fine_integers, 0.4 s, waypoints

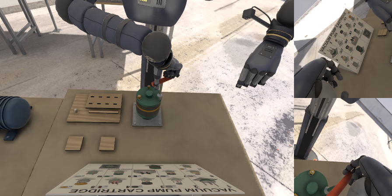R 408 119 1084, 0 0 -100, -94 35 0, 41, tips 15 8 125, 15 85 125, 7 43 74, -10 40 66, -21 39 59. L 418 371 1150, 1 -1 -100, -91 42 -1, 15, tips 17 -26 106, 17 -68 108, 7 -44 74, -10 -40 66, -21 -39 59. Base. Camera 865 143 1490, -65 -11 -75, -23 97 6
40845,11917,108404,-17879,25828,-25,4090,1502,821,12456,1476,8494,12528,654,4327,7382,-963,4044,6609,-2111,3888,5917,41830,37105,114981,-16870,26463,-142,1456,1740,-2616,10608,1729,-6773,10817,656,-4371,7377,-1006,-4025,6615,-2111,-3903,5938,0,0,0

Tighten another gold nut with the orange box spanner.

40746,11827,108316,-11986,29054,-86,4096,1437,832,12459,1467,8510,12527,655,4329,7393,-982,4017,6575,-2085,3889,5918,41827,37047,115003,-16869,26458,-132,1518,1732,-2552,10681,1726,-6823,10815,657,-4377,7366,-1014,-3954,6602,-2136,-3937,5904,5,-1,-1
